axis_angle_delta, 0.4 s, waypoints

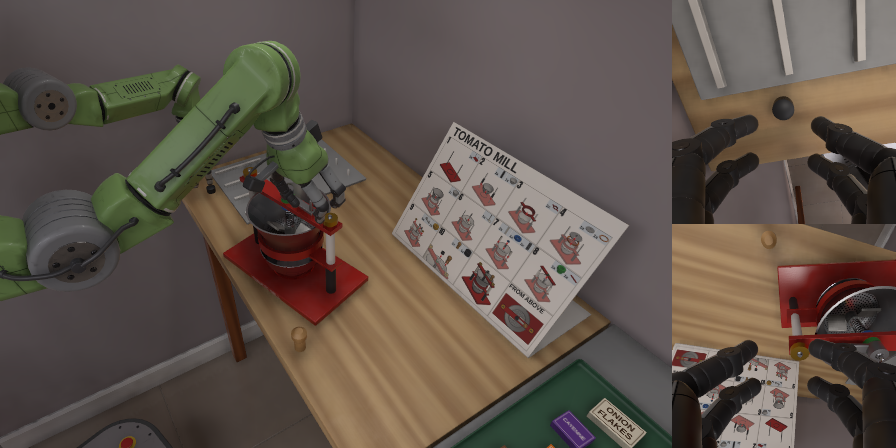R 524 -300 304, 31 0 -95, 1 100 0, 42, tips 19 -29 146, 18 29 146, -18 29 147, -18 -29 147. L 613 228 58, -1 0 -100, -46 -89 0, 43, tips 19 30 146, 18 -30 147, -18 -30 147, -18 30 147. Base. Camera 92 -759 794, 55 52 -65, 68 -73 0

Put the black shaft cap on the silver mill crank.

right position: 0.0 0.0 0.0; gripper: 4.2; thumb: 0.0 0.0 0.0; index: 0.0 0.1 0.0; middle: 0.0 0.0 0.0; ring: 0.0 0.0 0.0
left position: 0.3 0.2 -4.1; rotation: -0.02 -0.16 -0.99 3.1; gripper: 4.4; thumb: 0.0 0.0 0.0; index: 0.0 0.0 0.0; middle: 0.0 0.0 0.0; ring: 0.0 0.0 0.0
base: 0.0 0.0 0.0
